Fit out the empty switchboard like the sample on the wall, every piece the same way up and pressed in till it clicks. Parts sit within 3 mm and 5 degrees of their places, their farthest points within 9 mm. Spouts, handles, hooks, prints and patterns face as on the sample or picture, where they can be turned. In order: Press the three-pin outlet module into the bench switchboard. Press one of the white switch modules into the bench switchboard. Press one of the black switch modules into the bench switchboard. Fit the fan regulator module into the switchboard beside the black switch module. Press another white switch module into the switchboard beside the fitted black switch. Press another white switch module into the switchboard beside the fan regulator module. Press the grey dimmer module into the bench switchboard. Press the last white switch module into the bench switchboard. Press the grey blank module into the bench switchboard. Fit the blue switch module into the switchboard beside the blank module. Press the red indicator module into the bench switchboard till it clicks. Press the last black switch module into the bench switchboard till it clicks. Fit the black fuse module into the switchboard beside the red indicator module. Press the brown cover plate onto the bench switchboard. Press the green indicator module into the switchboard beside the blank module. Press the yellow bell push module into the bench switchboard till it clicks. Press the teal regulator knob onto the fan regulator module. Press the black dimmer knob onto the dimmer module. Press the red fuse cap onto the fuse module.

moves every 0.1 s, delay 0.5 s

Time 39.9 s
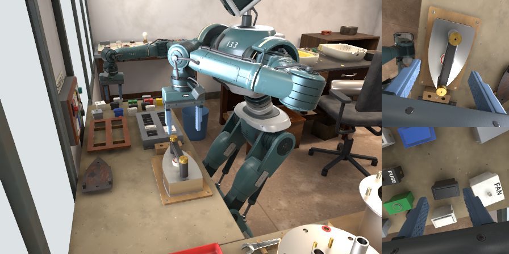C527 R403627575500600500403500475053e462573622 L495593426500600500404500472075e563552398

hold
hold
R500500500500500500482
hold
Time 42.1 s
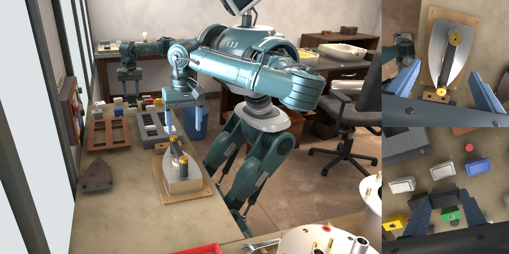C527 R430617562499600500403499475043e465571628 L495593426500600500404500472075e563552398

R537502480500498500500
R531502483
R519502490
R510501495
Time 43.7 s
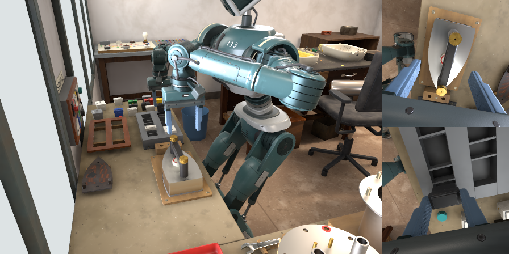C527 R465622544500600500404500471043e461578618 L495593426500600500404500472075e563552398

R500517501
R500519501
R500518501
hold
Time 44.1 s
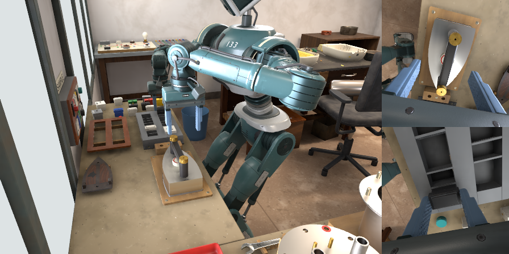C527 R465627544499600500404500471043e461579619 L495593426500600500404500472075e563552398

hold
hold
hold
R500508501
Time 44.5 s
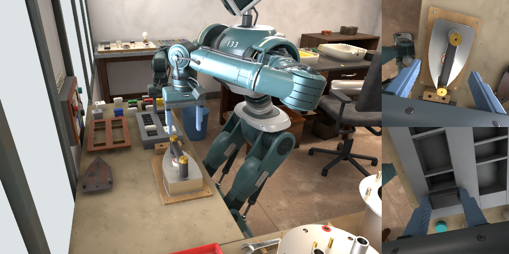C527 R465630544499600500404499471044e462581619 L495593426499600500404499472075e563551398

R500501501500500499511
R501500501
R501499500
hold
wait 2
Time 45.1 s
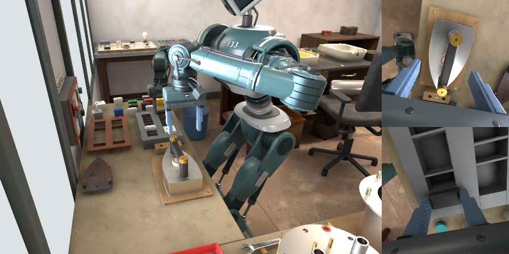C527 R465630544499600500404499471044e462581619 L495593426500600500404499472075e563552398

R499494500
R497487501500500500503
R489485504500499500500
R480486508
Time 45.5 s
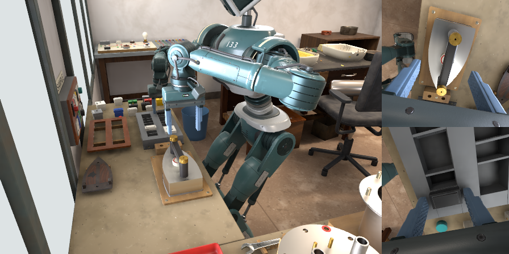C527 R466630544500600500404500471055e462581619 L495593426500600500404500472075e563552398

R467492514500498500500
R456497518500497501500
R452499520500496501500
R452500520501496500500
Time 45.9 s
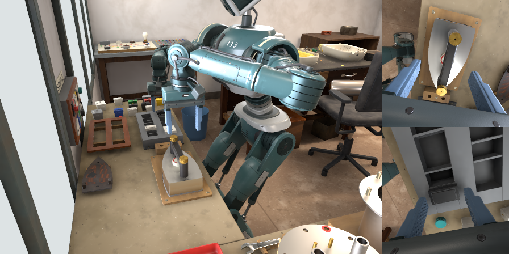C527 R464626544500600500404500471058e462580619 L495593426500600500404500472075e563552398

R450500520501497500500
R450500520500497501500
R451500520500496501500
R451500520500496500500
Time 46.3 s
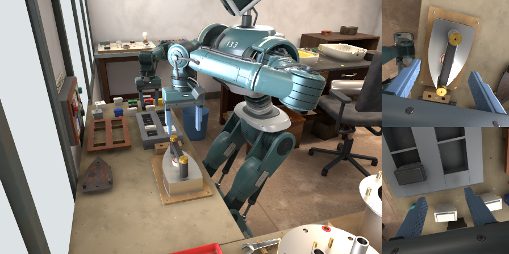C527 R449623550500600500405500467058e463576624 L495593426500600500404500472075e563552398

R450501519500497500500
R451501519501497501500
R451501520501496501500
R452502519500496501500
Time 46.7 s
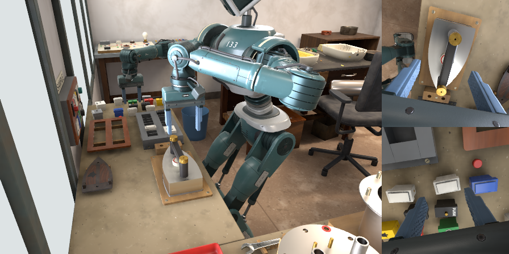C527 R427624559500600500407500463058e464574625 L495593426500600500404500472075e563552398

R455502517500497501500
R460501515501497501500
R474501510
R487501505
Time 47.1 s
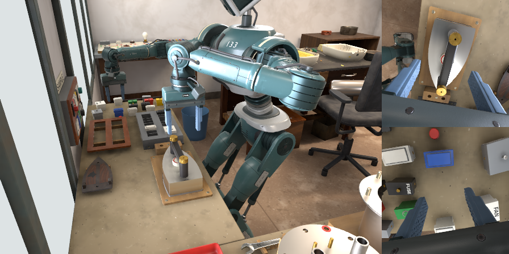C527 R405624567501600500409501458058e460573620 L495593426500600500404500472075e563552398

R494500502
hold
hold
hold
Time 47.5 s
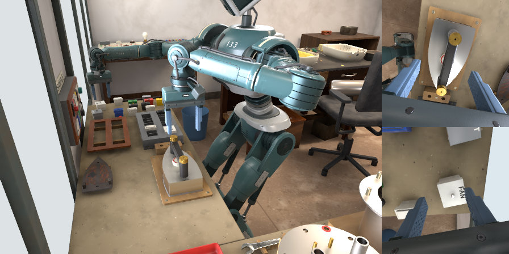C527 R387625574501600500411500454058e455571609 L495593426500600500404500472075e563552398

R500504500
R500508499
R500512499
R500514500
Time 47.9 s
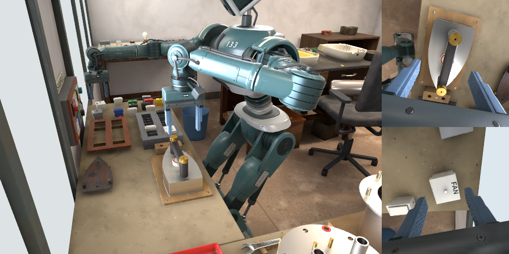C527 R385625575500600500411500453058e453571606 L495593426500600500404500472075e563552398

R500513500
R500511499
R500507499
R500504500
